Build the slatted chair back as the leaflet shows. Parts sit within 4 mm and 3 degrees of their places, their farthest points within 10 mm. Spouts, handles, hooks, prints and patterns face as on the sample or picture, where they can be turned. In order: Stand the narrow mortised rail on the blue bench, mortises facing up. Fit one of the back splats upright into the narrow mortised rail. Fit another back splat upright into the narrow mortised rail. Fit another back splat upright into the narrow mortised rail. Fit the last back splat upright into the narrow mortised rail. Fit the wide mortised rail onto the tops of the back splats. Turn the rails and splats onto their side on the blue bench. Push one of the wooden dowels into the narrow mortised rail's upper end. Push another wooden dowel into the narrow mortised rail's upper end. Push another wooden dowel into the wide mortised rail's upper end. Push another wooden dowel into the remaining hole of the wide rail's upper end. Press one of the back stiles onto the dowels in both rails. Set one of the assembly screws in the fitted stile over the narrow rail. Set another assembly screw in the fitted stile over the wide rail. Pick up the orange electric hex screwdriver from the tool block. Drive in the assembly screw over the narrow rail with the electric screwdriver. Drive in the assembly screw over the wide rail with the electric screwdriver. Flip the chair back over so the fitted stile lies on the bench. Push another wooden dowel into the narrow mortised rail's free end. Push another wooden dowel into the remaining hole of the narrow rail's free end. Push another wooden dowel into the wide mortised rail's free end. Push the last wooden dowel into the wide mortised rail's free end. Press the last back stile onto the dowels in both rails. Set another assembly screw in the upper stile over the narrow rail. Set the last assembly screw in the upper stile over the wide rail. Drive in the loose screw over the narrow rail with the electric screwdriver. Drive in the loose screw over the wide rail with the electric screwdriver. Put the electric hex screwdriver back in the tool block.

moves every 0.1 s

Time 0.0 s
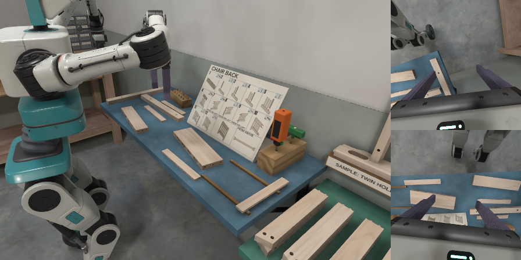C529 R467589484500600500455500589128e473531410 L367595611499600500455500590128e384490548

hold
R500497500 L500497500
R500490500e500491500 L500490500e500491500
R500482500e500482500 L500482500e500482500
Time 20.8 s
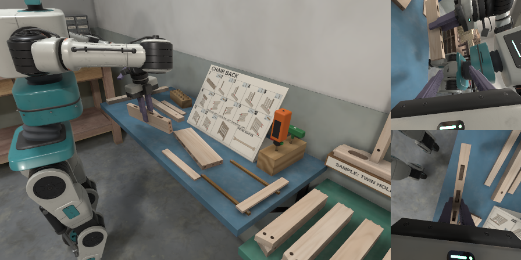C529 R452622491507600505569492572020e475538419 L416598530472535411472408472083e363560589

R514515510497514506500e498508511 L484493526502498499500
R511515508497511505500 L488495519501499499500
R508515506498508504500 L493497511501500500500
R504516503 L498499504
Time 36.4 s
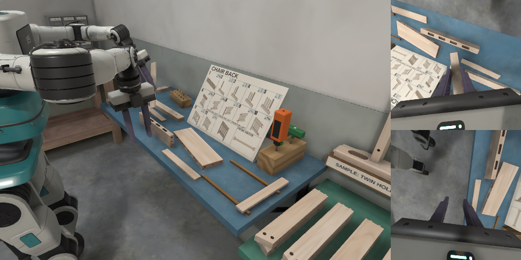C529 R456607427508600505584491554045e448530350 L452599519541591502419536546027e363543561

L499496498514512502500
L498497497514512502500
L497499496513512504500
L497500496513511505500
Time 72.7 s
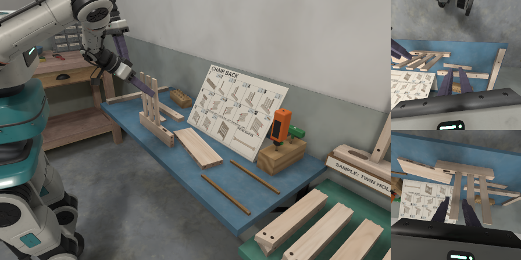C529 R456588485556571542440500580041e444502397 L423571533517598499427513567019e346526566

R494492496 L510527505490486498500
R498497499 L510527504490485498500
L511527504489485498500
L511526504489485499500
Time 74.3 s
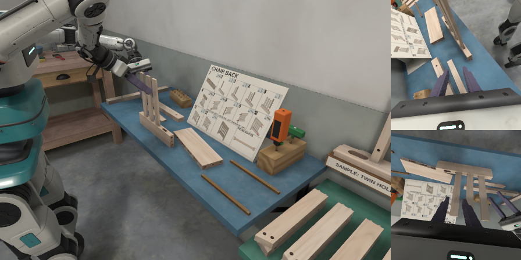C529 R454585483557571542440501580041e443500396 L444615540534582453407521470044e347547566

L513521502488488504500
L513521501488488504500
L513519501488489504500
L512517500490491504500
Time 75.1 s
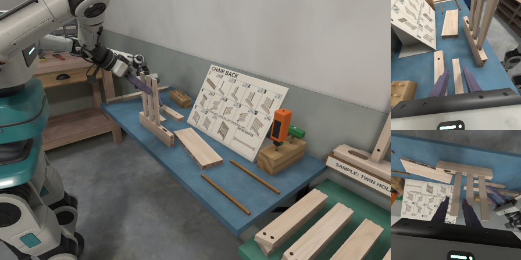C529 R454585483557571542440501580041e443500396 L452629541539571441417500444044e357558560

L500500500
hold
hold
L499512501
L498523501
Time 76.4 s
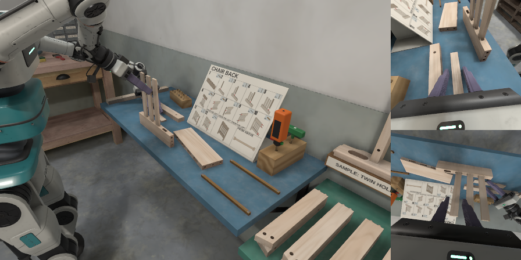C529 R454585483557571542440501580041e443500396 L452639541540571442417501444044e359563558

hold
L500499500500500500473
hold
L500500500
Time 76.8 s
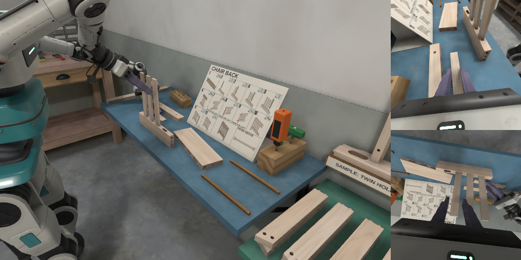C529 R454585483557571542440501580041e443500396 L451639541539571442417500444027e359563558

hold
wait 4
R503492487499501500500 L500485501
R507483474498503500500 L500470502502501500500
R509476464497504500500e493480466 L501464508507505500500e499475509
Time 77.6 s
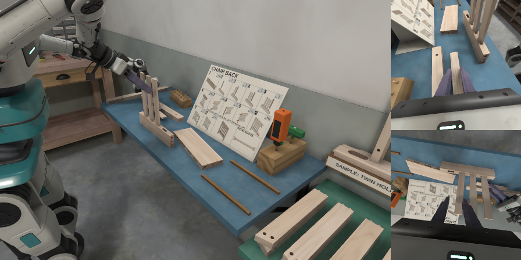C529 R455582478558571540442502581041e443497391 L452632542539572442417501445027e357559560

R510474459496505501500e490479461 L503467513511509499500
R511473456495505501500e489482457 L505471515513511498500
R511473456495505501500e488485456 L506476512513512498500
R510472456496505500500 L507480509513513498500
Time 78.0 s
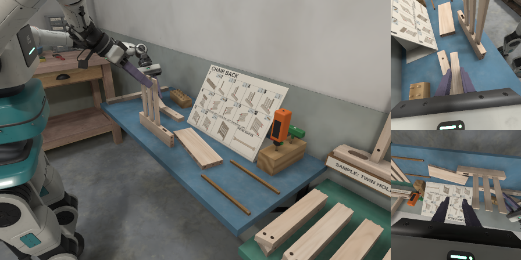C529 R460570459559574531447506585041e438489372 L454619547533581451409512460027e361550561

R511472455495505500500 L509484506513513498500
R511472455495506500500 L511488502513513497500
R511472456495506500500 L512490499513513497500
R511472456495506501500e482501461 L513491495512513496500
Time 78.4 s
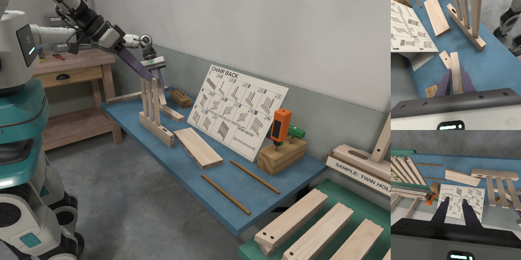C529 R464559442561576523453511588041e431488352 L457614549528587460404521479027e367544559

R511473456496505501500e480503464 L515492491511514496500
R510475459496505500500e483505469 L517493487511514496500
R508478465496505500500e488507476 L518492483511514495500
R506483474497504500500e495510484 L519492479510514495500
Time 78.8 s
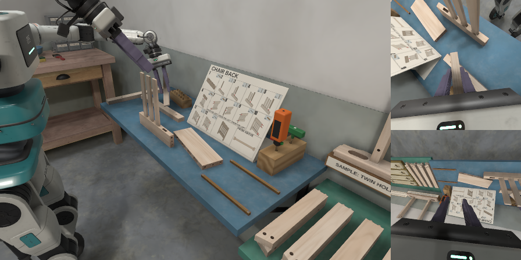C529 R468548423562577514459516590041e424491338 L464610544525592470404528504027e374541555

R505488482497502500500e501511490 L520492476510514495500
R503494490e502506496 L521490472510514495500
L521487468510514494500
R500500500500501499500 L520485465511514494500
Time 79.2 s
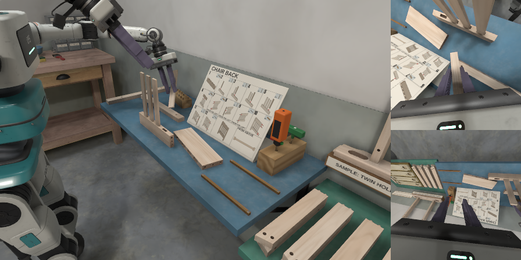C529 R470543417562578510461519590041e424494335 L475605531527594480411533533027e381537550

L520482462511513494500
L519480459511513495500
L516479458512513495500
L513478457513512495500
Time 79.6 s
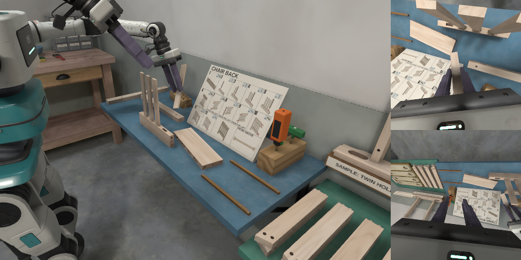C529 R470543417562578510462519591041e424493335 L482598515531594489421532553027e389531542

L509479456513511496500
L503485457514510498500
L496492460515509499500
L488502464516508499500
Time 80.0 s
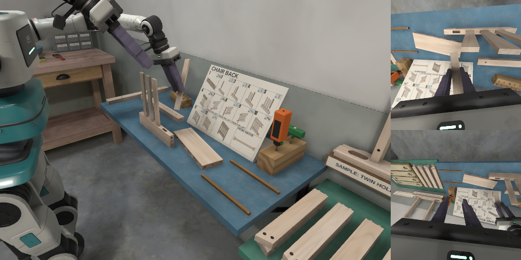C529 R470543417562578510462519591041e424493335 L484590494535593506434520573027e397524530

L482513469517506501500
L479523476515504502500
L481528483511503502500e509501480
L487527491506502502500e506506488
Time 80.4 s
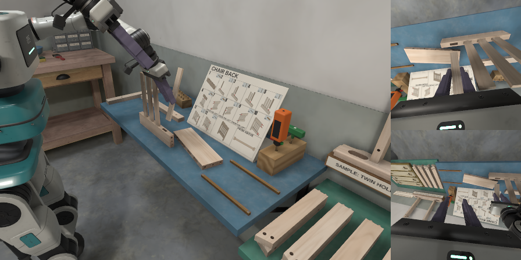C529 R470543417562578510462519591041e424493335 L476599483535591524440502580027e402523520

L495520497e504508494
L499511500500500501500
hold
hold
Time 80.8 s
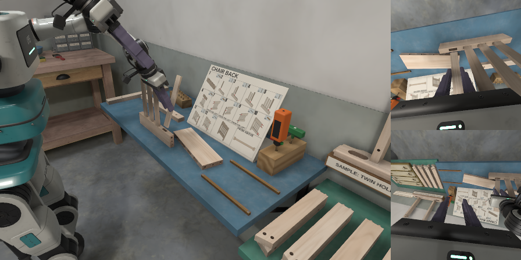C529 R470543417562578510462519591041e424494335 L475604482534591525440500580027e403525518

L500500500
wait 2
L496502497
L493505494500499500500
L495506495
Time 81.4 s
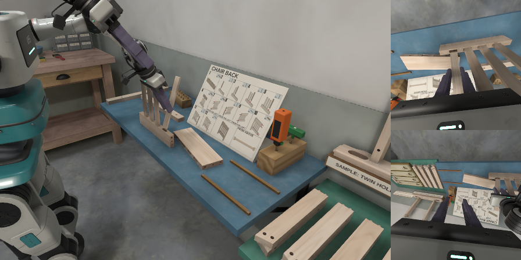C529 R470543417562578510462519591041e424494335 L474605481534591525440500580027e403525518

L498506497
L500505499
L500503501
L501501501501500499500
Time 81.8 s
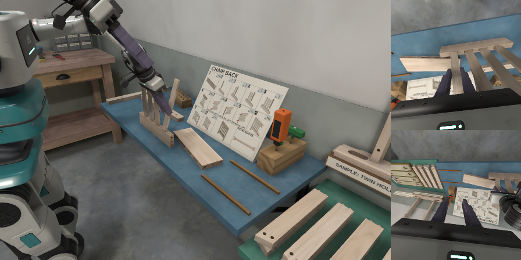C529 R470543417562578510462519591041e424494335 L473608480534591526440500580027e403526517

L501500501502500497500
L498500498505500493500
L494499496508500490500
L491500494510500488500
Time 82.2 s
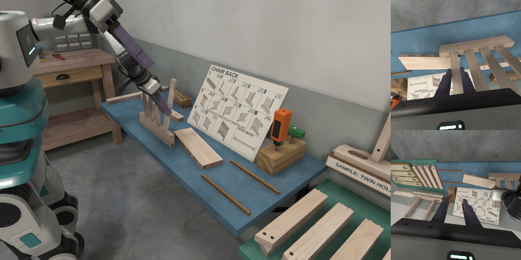C529 R470543417562578510462519591041e424494335 L472608479542585532440500580027e403525516

L491501494510500488500
L492502494508500490500
L493503495506500492500
L495504497
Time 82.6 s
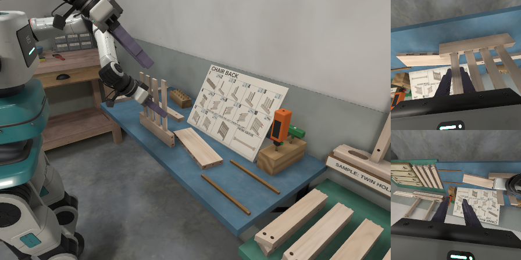C529 R470543417562578510462519591041e424494335 L469608477555572542440500580027e405525510

L498504499
L499503500
hold
hold
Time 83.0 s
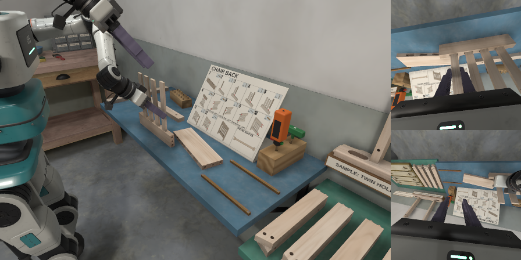C529 R470543417562578510462519591041e424494335 L468609476556571542440500580027e405525509

hold
L500503500500500501500
L500506500
L499507500499500501500
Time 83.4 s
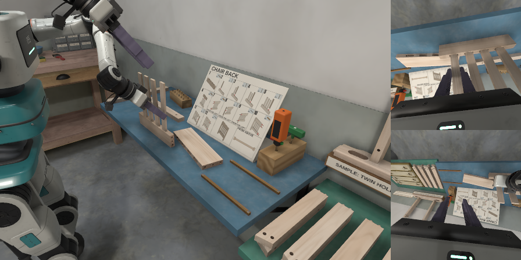C529 R470543417562578510462519591041e424494335 L468610477556571543440500580027e406526509

L499508499499500502500
R501500500 L499510499498500503500
L498512499
L498514499
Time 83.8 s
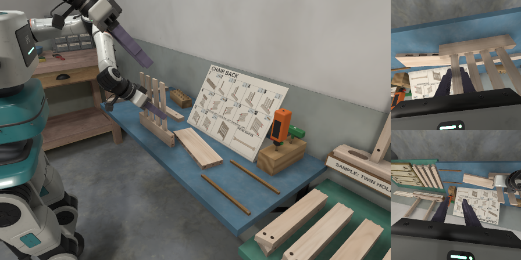C529 R469543417563577510462519591041e424494335 L468610477556571543439500579027e406526509

L498516499498501504500
L499517499
L498518499497500505500
hold
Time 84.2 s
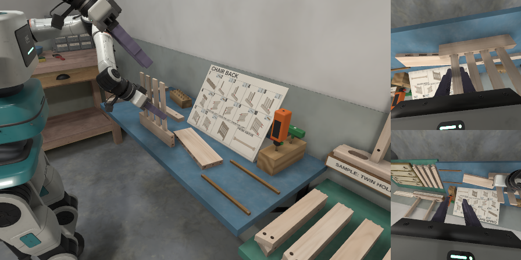C529 R469543417563577510462519591041e424494335 L468610477556570543439500579027e406526508

hold
L499512499498501503500
L499507500499500501514
L500505500
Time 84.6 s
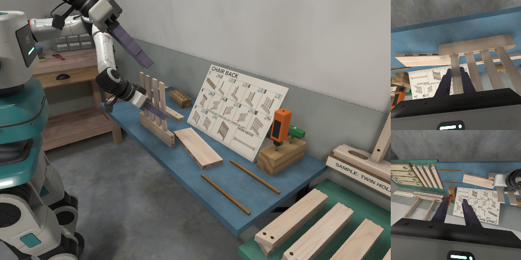C529 R469543417562577510462519591041e424494335 L468610476557570543439500579027e406526508

hold
hold
hold
hold
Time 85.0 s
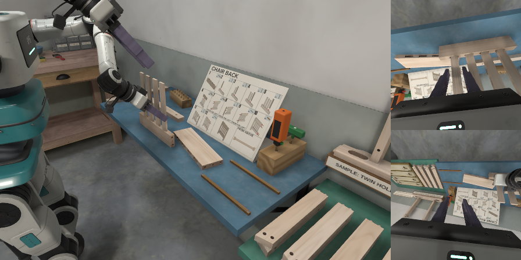C529 R470543417562578510462519591041e424494335 L468611476556571543439500579041e406527508

L499498499
L493489494
L485478491501501499500
L479468494501500499500
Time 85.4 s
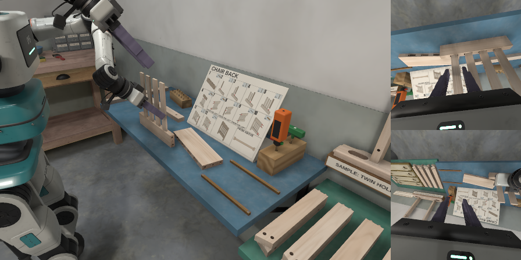C529 R470543417562578510462519591041e424494335 L465606474556571543440500580041e405523508

L475462502499499499500
L474460511498498498500
L474460517498497498500
L473462521498496499500
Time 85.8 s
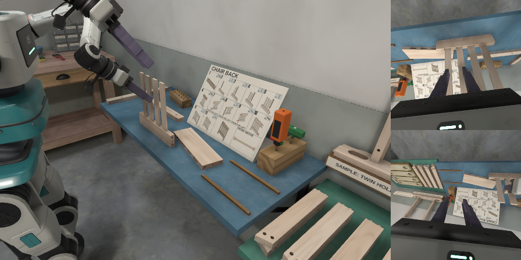C529 R470543417562578510462519591041e424494335 L454589478557570542438504578041e400511516

L473465525497496499500
L473469529494496499500
L474473534492495500500
L478478539491495501500
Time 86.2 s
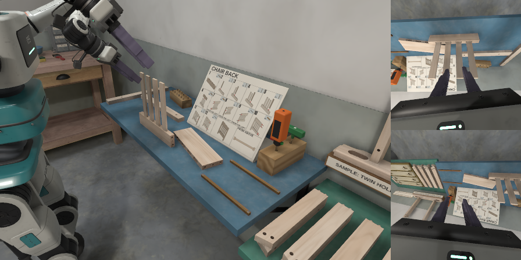C529 R470543417562578510462519591041e424494335 L443576488557572540435510575041e387503533

L482482542490496501500
L485486544491497500500
L486490546492498500500
L486495547493499500500
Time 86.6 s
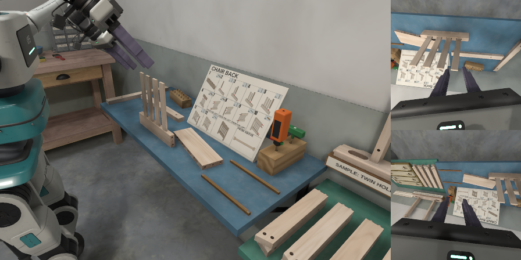C529 R470543417562578510462519591041e424494335 L435568509555578531431521569041e364507555

L485499546494499499500
L486503542496500499500
L487505537497500499500
L490505528498500500500
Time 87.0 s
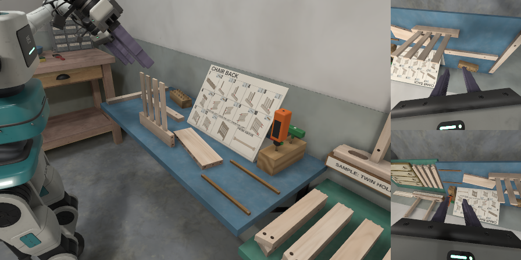C529 R470543417562578510462519591041e424494335 L428569528556579525431528567041e339518566

L493504519499500500500
L497502510
hold
L500500500
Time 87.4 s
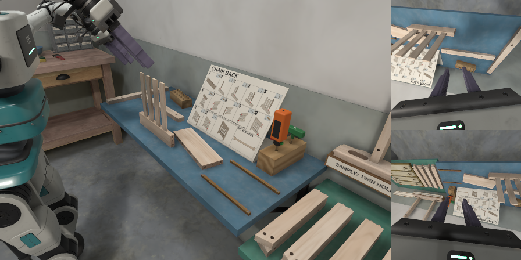C529 R470543417562578510462519591041e424494335 L426570533556579524432528567041e333521567

hold
B501500500
B507500501
B519500503
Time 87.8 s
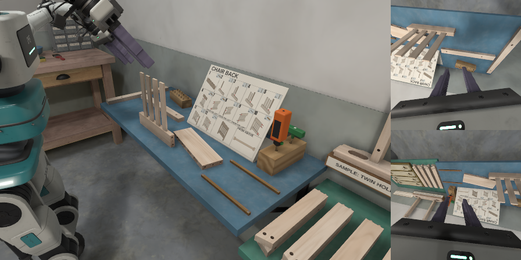C529 R470543417562577510462519591041e425494335 L427570533556579524431528567041e334521568

B534500504
B546500505
B554500506
B558501507
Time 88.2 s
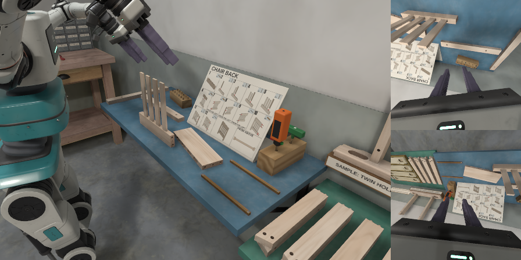C529 R488543426562577511461519590041e444494344 L443570542556579525430528566041e349521574

B559501508
B557500507
B552500506
B543500505
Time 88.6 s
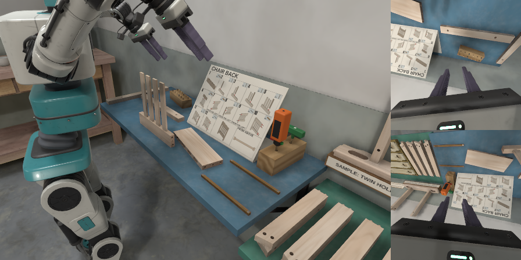C529 R512543439562578512459519589041e469494356 L464570554555579526429528564041e369521584

B531500504
B517500503
B505500504
B499500515
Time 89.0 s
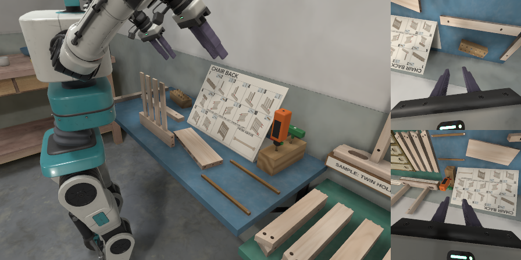C529 R520543445562578513458519589041e479494361 L471570559554580527428528564041e376521588

B499500532
R500500502 L499500501 B500500548
L500501502 B501500555
L499500501 B501500553
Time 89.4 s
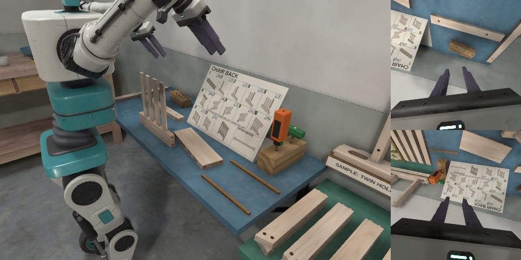C529 R520543459560578520448519584041e489493373 L458570567551579532422528556041e358521585

B500500542
B500500525
L501500499
R501500499 L502500499
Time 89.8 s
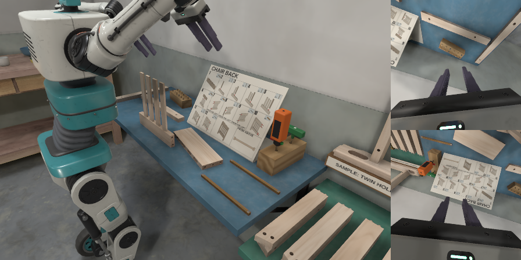C529 R518543473558578526440519578041e496493382 L445570573548579538416528547041e346521581

hold
hold
R499500500
hold
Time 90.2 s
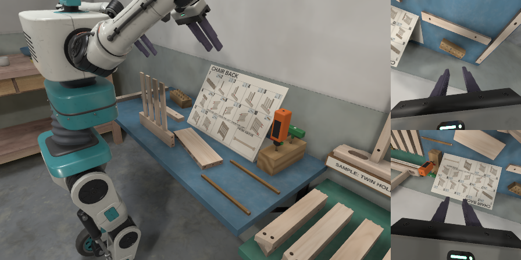C529 R518543472558578526440519578041e496494381 L446570573548579538416528547041e347521581

hold
R499510497501504502540
R498521494503509505540
R498528492504513506540
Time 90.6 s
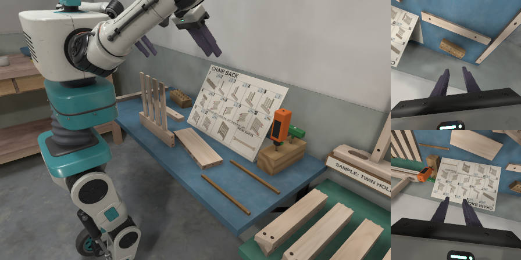C529 R518549470556580523447514583053e496495381 L446570573548579538416528547041e347521581

R499532491505515507540
R500533491505515508540
R502532491506515508533e505509499
R503531491506516507500
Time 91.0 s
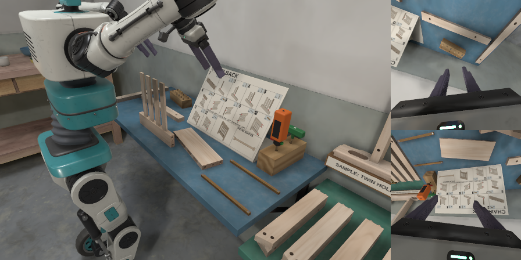C529 R518562467552584518464503593112e499499382 L446570573548579538416528547041e347521581

R504529491505516507500
R505529492505515508500
R505528492505515508500
R505528491505516508500
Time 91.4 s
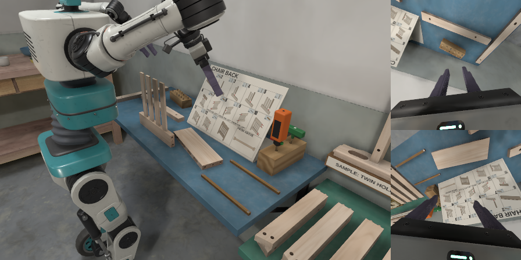C529 R520576462545589512491491599114e502504381 L446570573548579538416528547041e347521581

R505527492505516507500
R504527492505515507500e505518496
R504527492505515507500e505520495
R503526492504516507500
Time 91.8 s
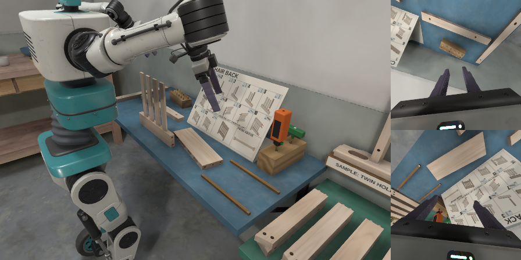C529 R522588459537592509517484597114e504512380 L446570573548579538416528547041e347521581

R501526492504516508500
R499526493504516508500e503517495
R499526492504516507500e503520497
R497526492503516507500e502514496
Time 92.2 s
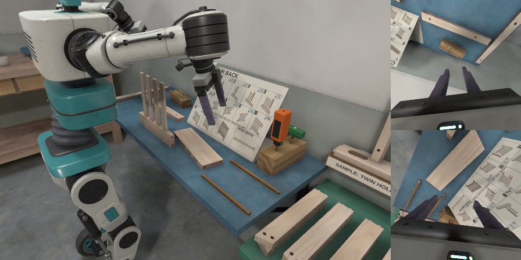C529 R522600455528596506542482589114e506519378 L446570573548579538416528547041e347521581

R495526492503516508500
R493527492503516508500
R492527493502516508500
R491527493501516507500
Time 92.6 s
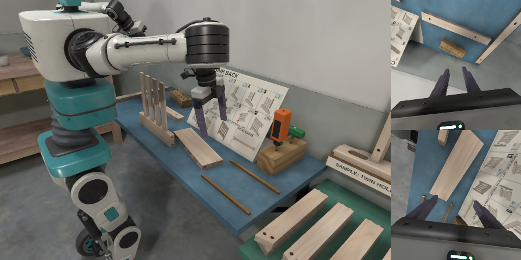C529 R519611452518598504562485577114e507524378 L446570573548579538416528547041e347521581

R490527493501516507500e502515499
R489527493501516508500
R489526493501516508500
R489524495500515507500
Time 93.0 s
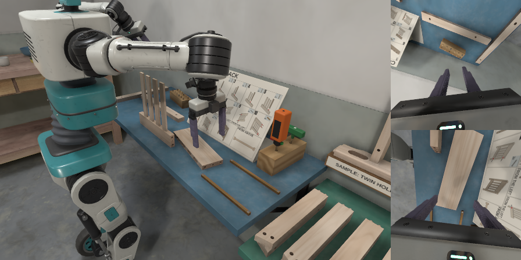C529 R514624449506600501583494556114e507529378 L446570573548579538416528547041e347521581

R490521496499513506500
R492516497500510504500
R495511498500507503500
R498505499
